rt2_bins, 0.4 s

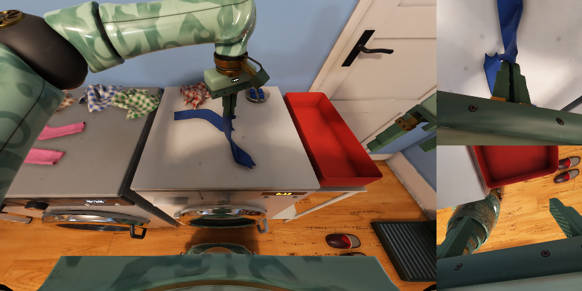R 354 -405 1034, 1 1 -100, 0 -100 -1, 110. L 490 -32 1013, 0 -4 -100, -42 91 -3, 3. Base. Head 0 54. Camera 167 -1 1294, 58 0 -81, 0 -100 0

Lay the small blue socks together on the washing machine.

0 128 128 128 128 128 128 0 123 154 103 108 119 113 255 128 128 128 128 128
